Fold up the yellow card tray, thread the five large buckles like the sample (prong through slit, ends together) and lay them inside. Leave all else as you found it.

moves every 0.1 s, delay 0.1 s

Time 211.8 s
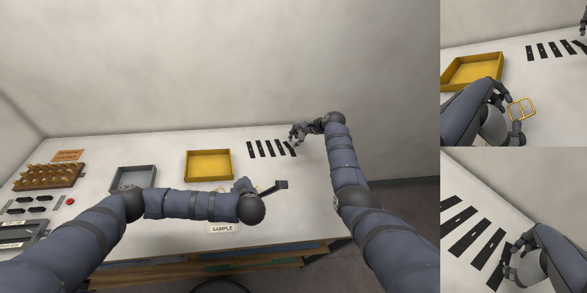C546 R584643391489599496478502598016t515525624i515568625m506543574r490540566l478539560e580599293 L527643324539591517540500408021t517478607i517430608m506455566r490458559l478459554e438603295 E500546

R500513499
R500512499
R500510500
R500508500
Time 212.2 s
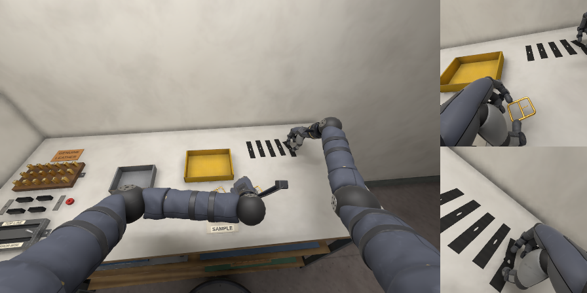C546 R584649391489599496478502597018t515523624i515569625m506543574r490540566l478539560e580599293 L527643324539591517540500408021t517478607i517430608m506455566r490458559l478459554e438603295 E500546

R500506500
R500505499i500502501
R500506499
hold
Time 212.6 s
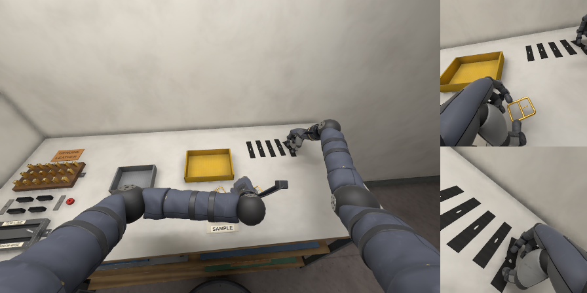C546 R584650391489599496478501597018t515523624i515569625m506543574r490540566l478539560e580599294 L527643324539591517540500408021t517478607i517430608m506455566r490458559l478459554e438603296 E500546

hold
R500501501500500500500t500501500i500503501
hold
Ri499503500
hold
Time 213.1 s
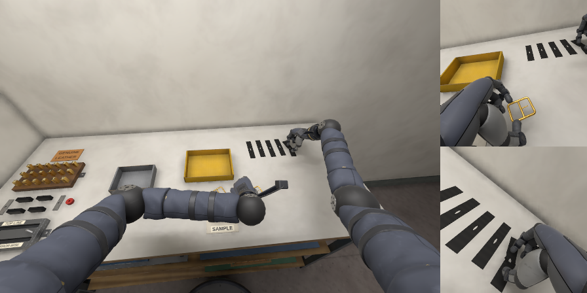C546 R584650392489599497478500597017t515524624i515569625m506543574r490540566l478539560e579599293 L527643324539591517540500408021t517478607i517430608m506455566r490458559l478459554e438603295 E500546

Ri499503500
R500500500500500500500
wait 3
Rt500495500i500506500
Rt500487500i500516500
Rt500487500i500518499
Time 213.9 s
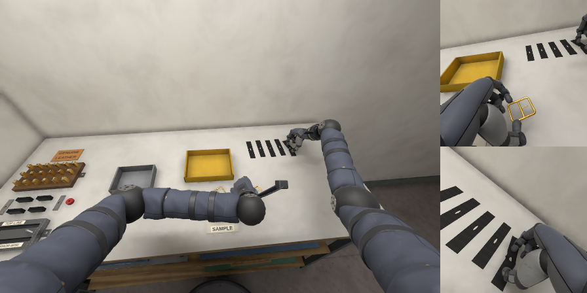C546 R584650391489599497478500597022t515522624i515574625m506543574r490540566l478539560e580599293 L527643324539591517540500408021t517478607i517430608m506455566r490458559l478459554e438603295 E500546

Ri500515499
Ri500503500
Ri500496501
Ri500494500
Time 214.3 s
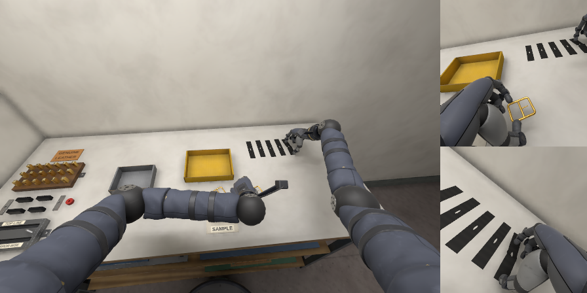C546 R584650391489599497478500597041t515511624i515589625m506543574r490540566l478539560e579599293 L527643324539591517540500408021t517478607i517430608m506455566r490458559l478459554e438603295 E500546

Rt500502500i500498500
Rt500507500i500496500m500500499r500500499l501500499
Rt500499500i500498500m500501500r500500501l501500500
Rm500500501r500500501
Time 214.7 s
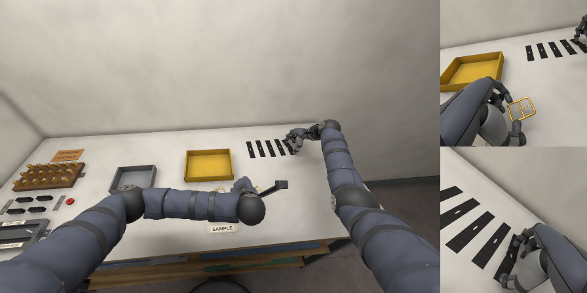C546 R584650391489599497478500597035t515514624i515584625m506543574r490540565l479539559e579599293 L527643324539591517540500408021t517478607i517430608m506455566r490458559l478459554e438603295 E500546

Rm500500501
Rt500499500
hold
R500501500
R500506499499499500500
R499510498498499500500
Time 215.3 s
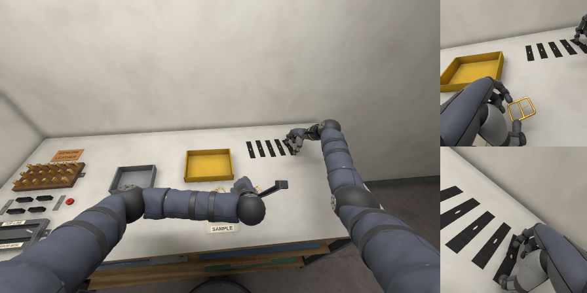C546 R584650392489599497478500597038t515510624i515583625m506544575r490540566l479539560e579599293 L527643324539591517540500408021t517478607i517430608m506455566r490458559l478459554e438603295 E500546

R499512497i500501500
R500513498
R500513498
Rt499500500i500500501
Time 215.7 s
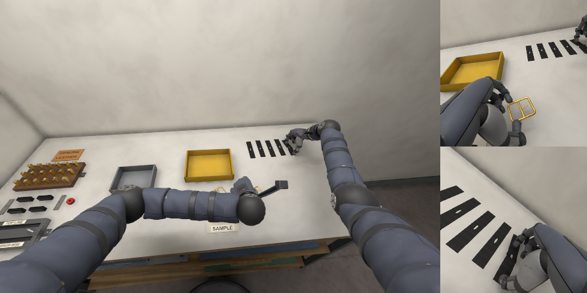C546 R584651392489599497477500597038t515510624i515583625m506544575r490540566l479539560e580598295 L527643324539591517540500408021t517478607i517430608m506455566r490458559l478459554e439603296 E500546

hold
hold
Rt499495501i501507501 Lt499498499m500501501l501501500
R500512498t499489500i501513500
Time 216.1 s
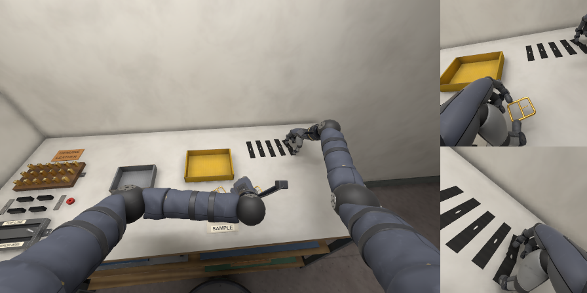C546 R584651392489599497477500597038t515510624i515583625m506544575r490540566l479539560e580598295 L527643324539591517540500408021t517478607i517430608m506455566r490458559l478459554e439603296 E500546

R500511498t499488500i501515500
R500510498t500489499i501515498
Rt500496500i500512498
R499508500t500502500i500508498
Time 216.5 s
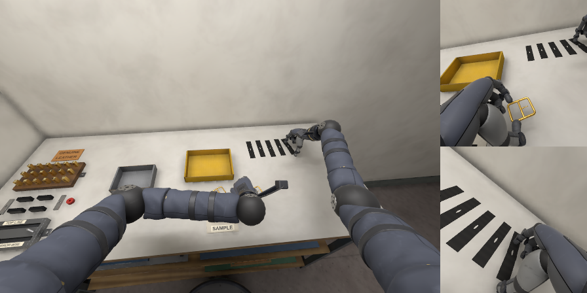C546 R584651392489599498477500597055t514498624i516593626m506544575r490540566l479539560e580599294 L527643324539591517540500408021t517478607i517430608m506456567r490458559l479460554e438603296 E500546

Ri500499500
Rt501508501i500491502m500500498r500500498l500500499
Rt501513501i500485502m500500497r500500497l500500497
Rt501514501i500483502m500500497r500500497
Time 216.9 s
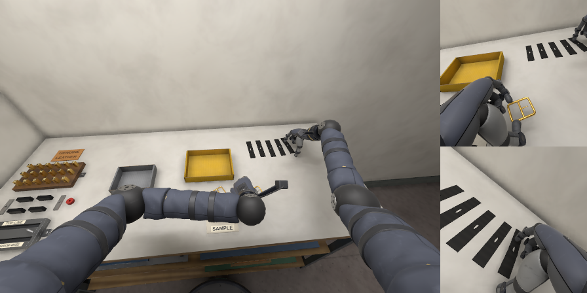C546 R584651392489599497477501597058t514498624i515599625m506544574r490540566l479539560e580599294 L527643324539591517540500408021t517478607i517430608m506456567r490458559l479460554e438603296 E500546

Rm500500497r500500497l501500497
Rt500496500i500501500m500500499r500500499l501500500
Rt500493499i500503499m500500503r500500502l500500502
Rt500491499i500504499m500500504r500501503l500500502
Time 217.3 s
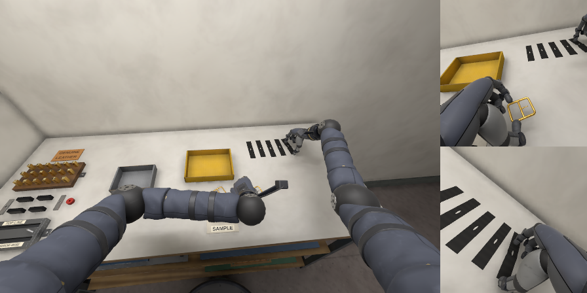C546 R584650392489599497477500597044t515507625i515590626m506544570r490540562l479539556e580598294 L527643324539591517540500408021t517478607i517430608m506456567r490458559l479460554e438603296 E500546

R500509498t500493499r500500502l500500502
R500501501499500500500t500498500i500503500r500500502
R500501500t500501500l500500501
R500501499498500500500
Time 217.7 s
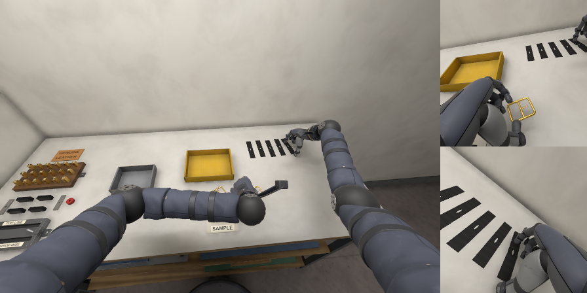C546 R584651392489599497477500597055t515499624i515593625m506544574r490540565l479539559e580599294 L527643324539591517540500408021t517478607i517430608m506456567r490458559l479460554e438603296 E500546

R500496498
R500491500498500499500t500501500i500499500
R498486508498499499500
R497486512i500498500
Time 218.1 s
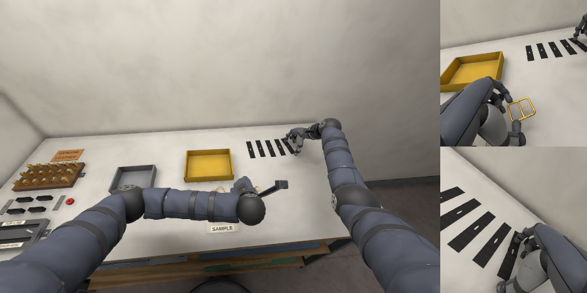C546 R584649391489599495477502597054t515500624i515595625m506544574r490540566l479539560e580598294 L527643324539591517540500408021t517478607i517430608m506456567r490458559l479460554e438603296 E500546

R498492508499499500500
hold
R500500499
hold
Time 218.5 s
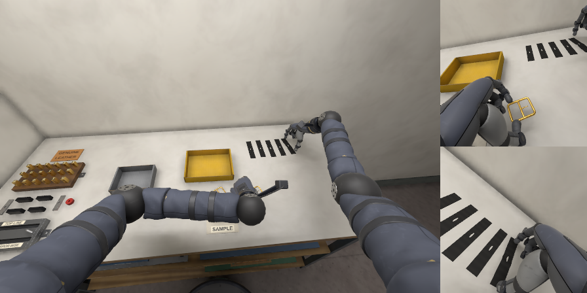C546 R583645394490599493475504597052t515501624i515593625m506544574r490540566l479539560e579592298 L527643324539591517540500408021t517478607i517430608m506456567r490458559l479460554e438603295 E500546

hold
R499491501501500500500t500507500i500493500
R499482502t500513500i500487500
R500480501501500500500t500513500i500487500
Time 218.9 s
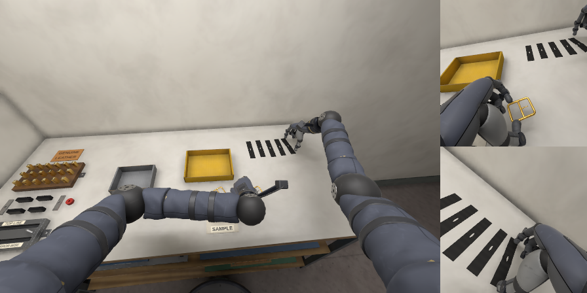C546 R583644394489599494476503597050t515502624i515591625m506544574r490540566l479539560e579593298 L527643324539591517540500408021t517478607i517430608m506456567r490458559l479460554e438603295 E500546

R500482500t500511500i500488500
R500487500t500510500i500488500
R500491500t500509500i500488500
Rt500509500i500495500
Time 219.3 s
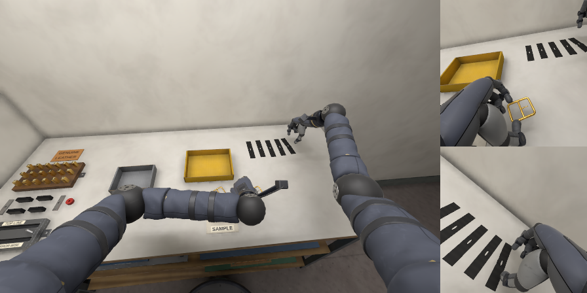C546 R583636395490599495476502597026t515518624i515574625m506544574r490540566l479539560e580592298 L527643324539591517540500408021t517478607i517430608m506456567r490458559l479460554e438603295 E500546

Rt500501500
Rt501503499i501494499m500500499r500500499l500500499
Rt500502500i500497500m499500500r499500500l501500500
Rt500502500i500498500m499500500l501500500
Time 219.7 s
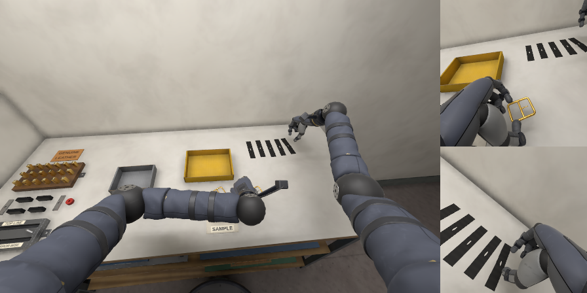C546 R583635395489599495476502597017t515524624i515567625m506544574r490540566l479539559e580592298 L527643324539591517540500408021t517478607i517430608m506456567r490458559l479460554e438603295 E500546

Rt500506499i500495499m500500499r500500498l500500499
Rt500501500i500499500m501500500r501500500l500500501
Rt500504499i500496499m501500500r500500499l500500499
R500502501t500499501i499503501m500500501r500500501l500500501
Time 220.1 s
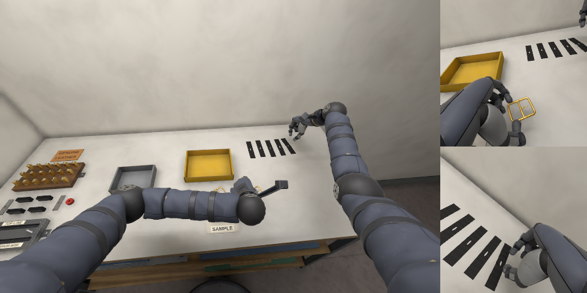C546 R583635395489599495476502597009t515529624i516563625m506543573r490540565l479539559e580592298 L527643324539591517540500408021t517478607i517430608m506456567r490458559l479460554e438603295 E500546

R500515504
R499528507500501500500
R499531505i500501500
R500525502
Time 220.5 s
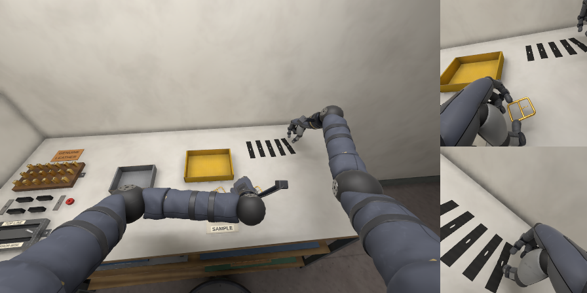C546 R583642396489599495476503597012t515528624i515565626m506543574r490540566l479539560e579590300 L527643324539591517540500408021t517478607i517430608m506456567r490458559l479460554e438603295 E500546

R500518500501500499500
R500513499
R500510499
R500510499
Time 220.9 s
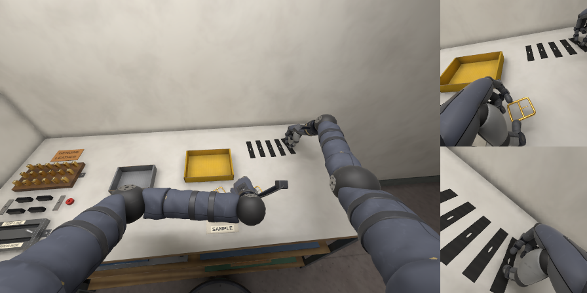C546 R583650397490599495476502597012t515528625i515565625m506543574r490540566l479539560e577589301 L527643324539591517540500408021t517478607i517430608m506456567r490458559l479460554e438603295 E500546

hold
hold
R501510499i499502501
hold
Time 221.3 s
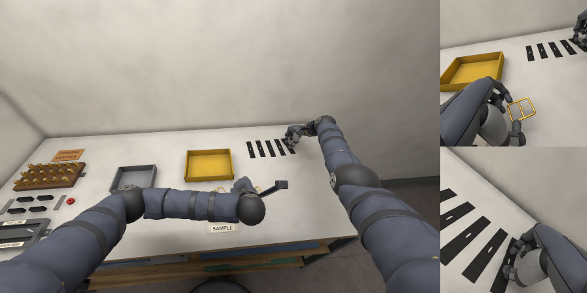C546 R583650398490599496476501597012t515527625i515564625m506543574r490540566l479539560e577587302 L527643324539591517540500408021t517478607i517430608m506456567r490458559l479460554e438603296 E500546

Ri499504501
Rt500506499i500498500
Rt500506500i500496500
Rt500506500
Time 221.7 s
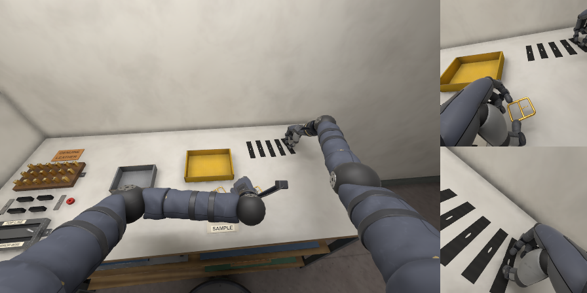C546 R583650398490599496476501597012t515527625i515564625m506543574r490540566l479539560e577587303 L527643324539591517540500408021t517478607i517430608m506456567r490458559l479460554e439603296 E500546

Rt500505500i500495500
Rt500503499i500498499
Rt500508498i501493498m500500499r500500499l500500499
Rt501512497i502489497m500500497r500500497l501500497
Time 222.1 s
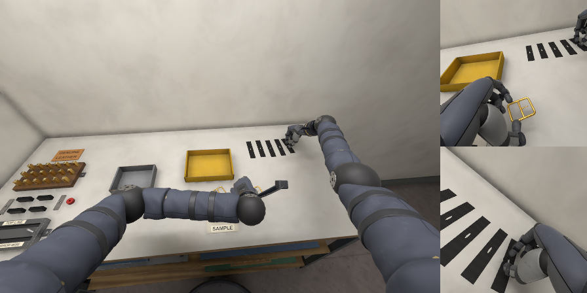C546 R583650398490599497476501597005t516532625i516560625m506543574r490540566l479539560e577587303 L527643324539591517540500408021t517478607i517430608m506456567r490458559l479460554e438603296 E500546

Rt500512497
Ri501494498m500500497r500500497l501501497
Rt500508498m500500497r500500497l501500497
Rm500500497r500500497l500500498
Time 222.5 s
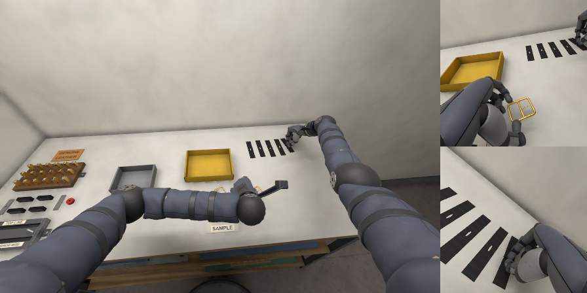C546 R583651398490599496476502597000t517538623i517552623m506544571r490540563l479539557e577587303 L527643324539591517540500408021t517478607i517430608m506456567r490458559l479460554e438603296 E500546

Rm500500497r500500497l500500498
Ri501495498m500500497r500500497l500500498
hold
R499508500t499504499i500499500m500500501r500500501l500500501
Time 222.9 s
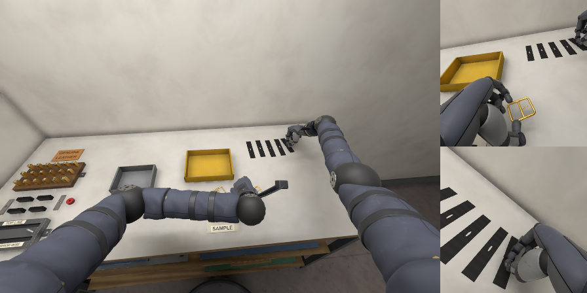C546 R583651398490599496476502597000t517538623i517552623m506544567r490540559l479540554e577587303 L527643324539591517540500408021t517478607i517430608m506456567r490458559l479460554e438603296 E500546

R499507500t499497500i499506501m500500505r500500504l501499502
R499505500t498493501i498510502r500499504l500500505
R500504499t498492501i498510502m500500502r499501505l500500504
R500503499t499492502i499510502m500500502
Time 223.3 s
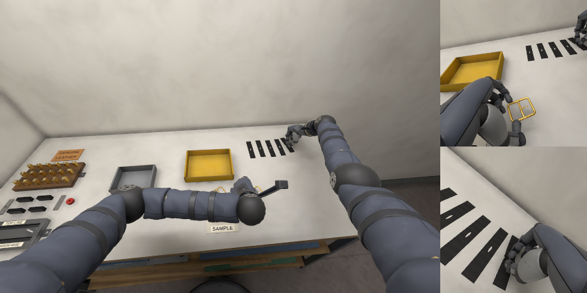C546 R583651397490599496476502597000t516536623i516556624m506544571r491539562l479539557e577587302 L527643324539591517540500408021t517478607i517430608m506456567r490458559l479460554e438603296 E500546

Rt499493501i498510501m500500502r500501503l500500502
Rt499494501i498509501m500500502
Ri498508502m500500502
Rt500494501i499507502
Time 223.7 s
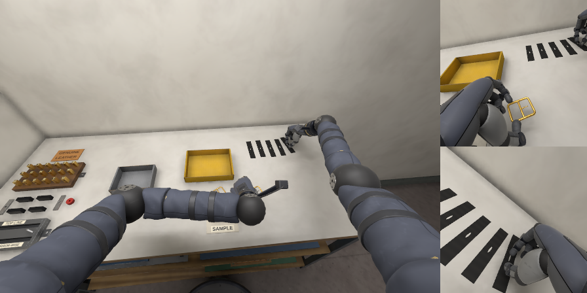C546 R583650397490599496476502597006t515532624i515562624m506544573r490540566l478539559e577588302 L527643324539591517540500408021t517478607i517430608m506456567r490458559l479460554e438603296 E500546

hold
hold
R500505498i499507501
R501505496
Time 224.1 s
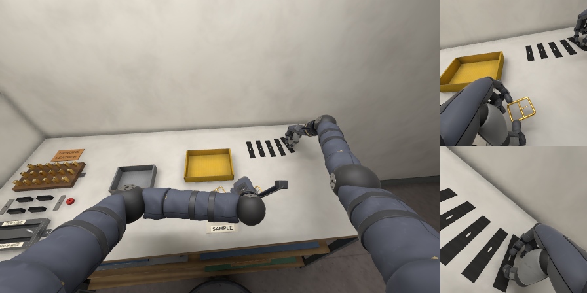C546 R583650397490599496476502597010t515528625i515563625m506544574r490540566l478539559e577588302 L527643324539591517540500408021t517478607i517430608m506456567r490458559l479460554e438603296 E500546

R502505492t500499500 Lt501498499
R503505487t500503500i500498500
R504506483t501509498i501490498m500500498r500500498l500500498
R505506480t501513497i502484496m500500497r500500497l501500497
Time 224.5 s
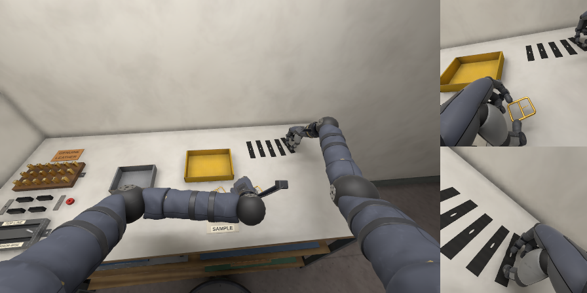C546 R584650394490599497476501597011t515529624i515567626m506544574r490540566l478539559e579594298 L527643324539591517540500408021t518479607i517430608m506456567r490458559l479460554e438603296 E500546

R504506481m500500497
R503504484m500500497r500500497l501501497
R502501490t500499500i500499500m500500497r500500497
R501499495t500497501i500501501m500500497l500500498
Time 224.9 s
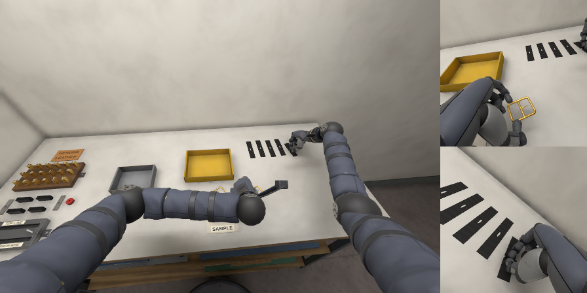C546 R585651387490599496476501597000t516540622i517555623m507544570r490540562l479540556e581602290 L527643324539591517540500408021t518479607i517430608m506456567r490458559l479460554e438603296 E500546

R500494499t499496501i499503501m500500497r500500497l500500498
R499489501t499496501i499503501r499501499l500501499
R498485504t499497501i499503501m499500500l500501501
R498483506t500494502i499506502m500500504r500500504l500499504
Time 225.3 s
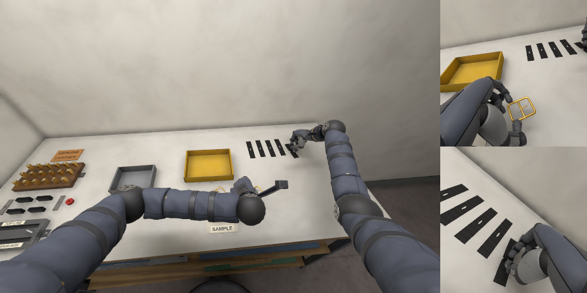C546 R585648387490599495476502597000t515536623i516557624m507544567r490541559l479540554e581603289 L527643324539591517540500408021t518479607i517430608m506456567r490458559l479460554e438603295 E500546

R499480505l500499503
R500478502
R500479500t500499500i500501500m500500502r500500502l500500502
R500481500m499500502r500500502
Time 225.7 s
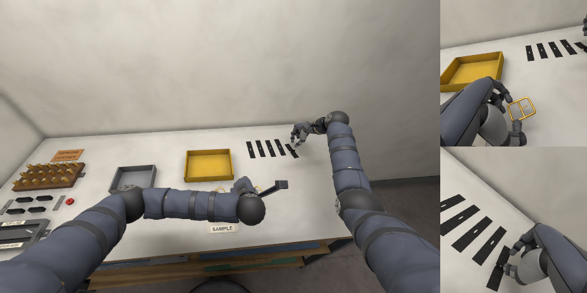C546 R585639389490599495476502597008t515530625i515563626m507544571r490540563l478540557e582600291 L527643324539591517540500408021t518479607i517430608m506456567r490458559l479460554e438603295 E500546

R500489500r500500502
R500496500m500500502l501500501
Rr500500501
hold
Rt500497500i500503500
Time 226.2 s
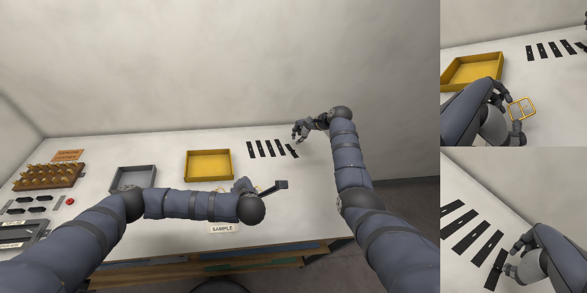C546 R585635389490599495476502597008t515531624i515563626m506544574r490540566l479539559e582599292 L527643324539591517540500408021t518479607i517430608m506456567r490458559l479460554e438603295 E500546

hold
hold
hold
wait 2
R500514496500504500500
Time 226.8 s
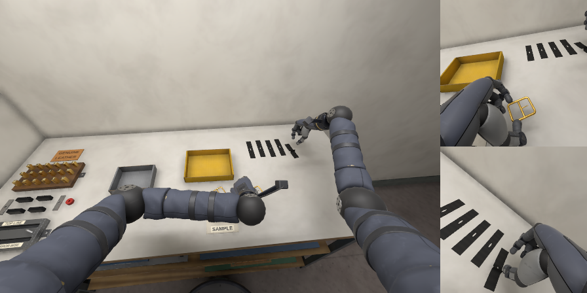C546 R585635389490599495476502597012t515528624i516566626m506544574r490540566l479539559e582599292 L527643324539591517540500408021t518479607i517430608m506456567r490458559l479460554e438603295 E500546

R501527493501506500500
R500529495501504500500
R500523499
R500518500 Lt499498499
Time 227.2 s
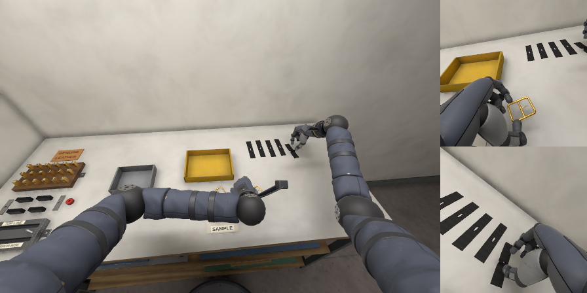C546 R585644387490599497482501598012t515528624i516566626m506544574r490540566l479539559e582604288 L527643324539591517540500408021t518479607i517430608m506456567r490458559l479460554e438603295 E500546

R499514500
R499510500
R500507500
R500505499i499501500
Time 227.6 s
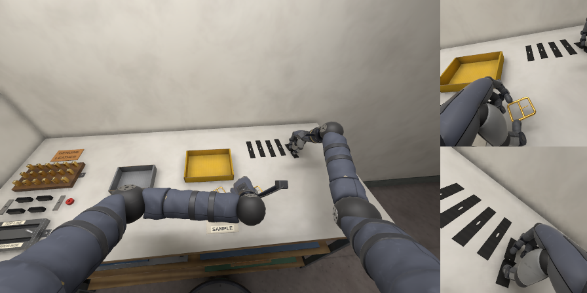C546 R585650387490599497482501598012t515528624i516565626m506544574r490540566l479539559e581604288 L527643324539591517540500408021t517478607i517430608m506456567r490458559l479460554e438603295 E500546

R500506499
hold
Ri499502500
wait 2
Rt500496500i499507500
R501507499t500485500i499517500
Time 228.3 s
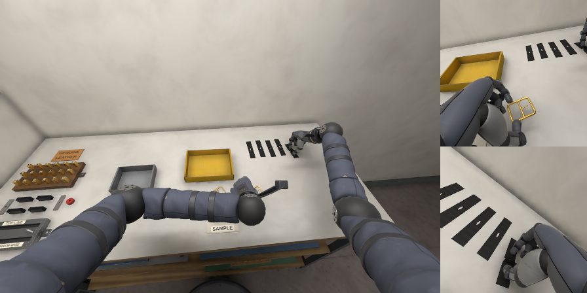C546 R585650388490599497482501598012t515528624i515565625m506544574r490540566l479539559e581604289 L527643324539591517540500408021t517478607i517430608m506456567r490458559l479460554e438603296 E500546

Rt500483500i500519500
R500507499t500483500i500517500
R500508499t500487500i501512500
Rt500488500i500511500
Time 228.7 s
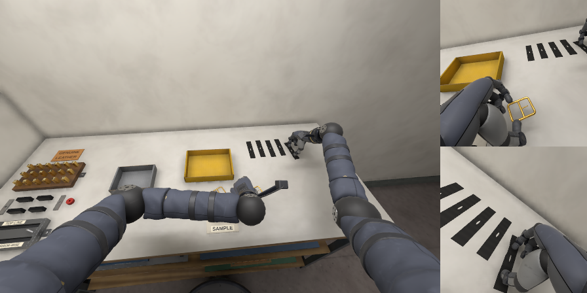C546 R585650388490599498482500598028t515518624i515578625m506544574r490540566l479539559e581604289 L527643324539591517540500408021t517478607i517430608m506456567r490458559l479460554e438603296 E500546

hold
Rt499491500
Rt500496501i500506501
R500508499t500505501i500497501m500500499r500500499
Rt500511500i500492500m500500497r500500497l500500497
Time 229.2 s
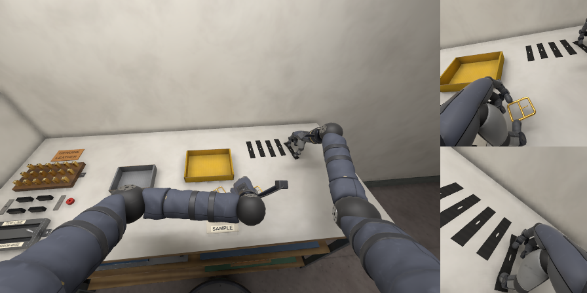C546 R585650388490599498482500598033t516513624i515579625m506544574r490540566l479539559e581604289 L527643324539591517540500408021t517478607i517430608m506456567r490458559l479460554e438603296 E500546

Rt500513499i501489499
Rt500510499i501491499m500500497r500500497
Ri500495500m500500497r500500497l501500498
Ri500499500m500500497l500501498
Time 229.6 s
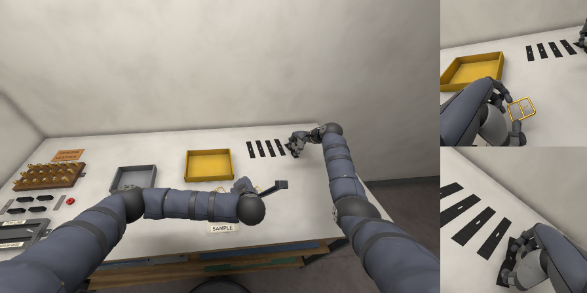C546 R585651388490599497482501598022t516520624i516570624m506544571r490540562l479539556e581604289 L527643324539591517540500408021t517478607i517430608m506456567r490458559l479460554e438603296 E500546

Rt499503500i499500500m500500497r500501498
Rm500500499
Ri499502501r499501500
Rt500498500i500504501m500500502r499500502l500500501
Rt500492501i500510501m500500505r500499504l500500502
Rt500488501i500513501m500500506r500499505
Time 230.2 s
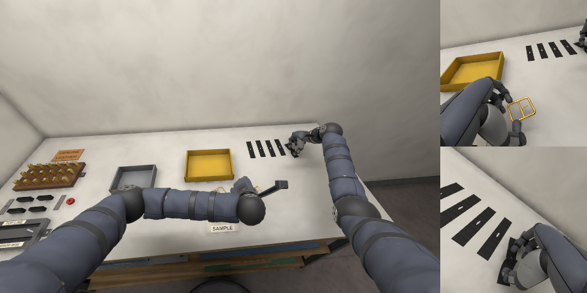C546 R585650388490599497482501598020t515522624i515570625m506544568r490541561l478540555e581604289 L527643324539591517540500408021t517478607i517430608m506456567r490458559l479460554e438603296 E500546

Rt499487501i499514501r500499503l500500502
R500509498t499488500i499513500r500500502
Rt499490500i499511500l500500502
Rt499490500i499510500
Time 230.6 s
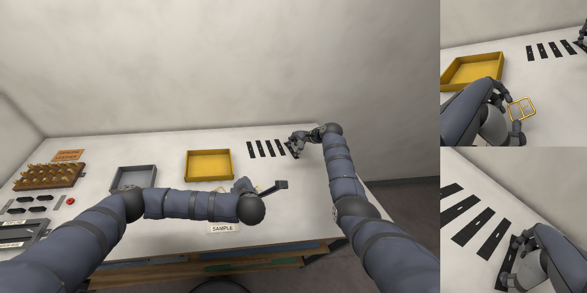C546 R585650388490599498482500598032t515514625i515579625m506544574r490540565l478540557e581604289 L527643324539591517540500408021t517478607i517430608m506456567r490458559l479460554e438603296 E500546

Rt499489500i500510500
Ri500511500l500499501
Rt499488500i500512500
Rt499488499l501499500
Rt499487499i499513499l501499500
Rt499487499i499514499
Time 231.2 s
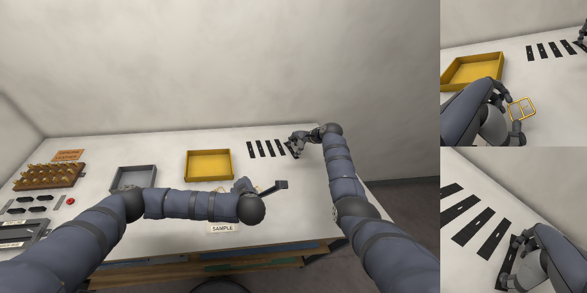C546 R585650388490599498482500598037t515510624i515581625m506544574r490540566l479539559e581604289 L527643324539591517540500408021t517478607i517430608m506456567r490458559l479460554e438603296 E500546

Rt499496500
Rt500505501i500495501
Rt501517500i501482499m500500497r500500497l500501498
Rt502528498i503472496l501500497
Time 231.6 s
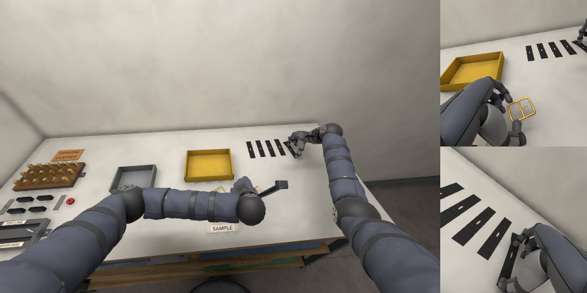C546 R585650388490599498482500598042t515506624i515584625m506544574r490540566l479539559e581605289 L527643324539591517540500408021t517478607i517430608m506456567r490458559l479460554e438603296 E500546

Rt502527497i503473495m500500497r500500497l501500497
Rt501521497i501488497m500500497r500500497l501500498
R499508501t500511498i499498501m500500497r500500497l500500498
R499506501500500501500t500503500i499503502m500500497r500500497l500500498
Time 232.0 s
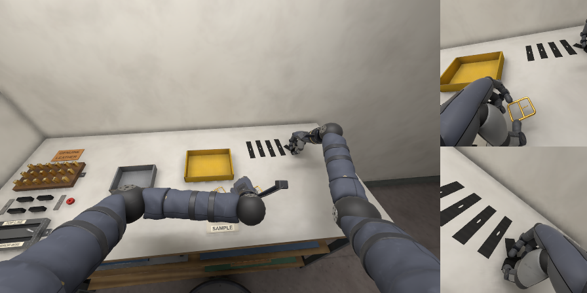C546 R585651387490599497482501598007t516528623i517557621m507544570r490540562l479539556e581604289 L527643324539591517540500408021t517478607i517430608m506456567r490458559l479460554e438603296 E500546

Rt499500501i499503502m500500497r500500497l500500498
Rm500500497r500501498l500501498
Rt500499501i499502502l500501499
R500507500m500500501r499502501l500501501
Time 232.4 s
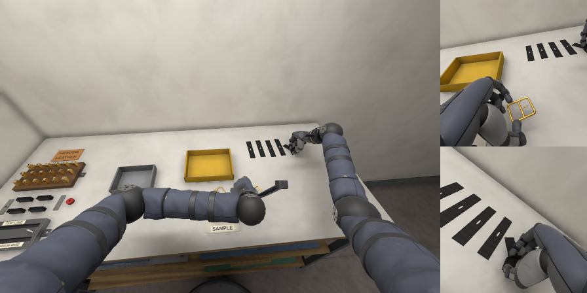C546 R585651387489599497482501598008t516529623i516559623m507544566r490540559l479540553e581604289 L527643324539591517540500408021t517478607i517430608m506456567r490458559l479460554e438603296 E500546

Ri499502501m500500503r499501502l500500502
Rm500500504r500500503l500500503
R500501501m500500503r500499503
R500500500m500500503l501499502
